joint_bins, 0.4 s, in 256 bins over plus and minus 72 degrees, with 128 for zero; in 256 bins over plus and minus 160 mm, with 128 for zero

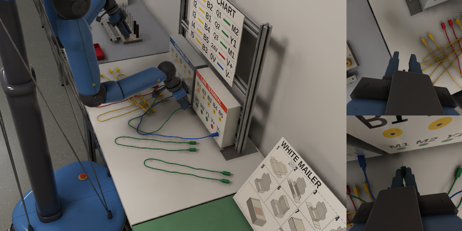R joints -12 0 96 -4 -71 11, 522 -141 80, 42 1 -91, 2 -100 -1, 11. L joints 40 -3 114 29 -100 -64, 425 368 176, 43 -26 -87, -52 -85 0, 26. Torso joints 789. Base. Camera -97 -1372 1182, 32 69 -65, 92 -38 5

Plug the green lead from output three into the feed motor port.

128 131 124 127 129 129 0 128 128 128 128 128 128 71 128 128 128 128
